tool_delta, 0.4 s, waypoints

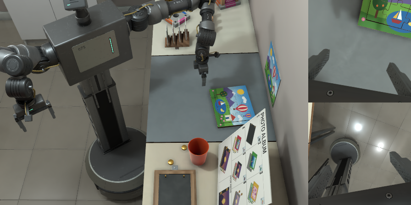R -551 1139 841, 0 100 0, -87 0 -49, 110. L 143 1506 1373, 0 100 0, 9 0 -100, 110. Base. Camera 2557, -6 78 62, 100 8 0

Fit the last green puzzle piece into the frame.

done
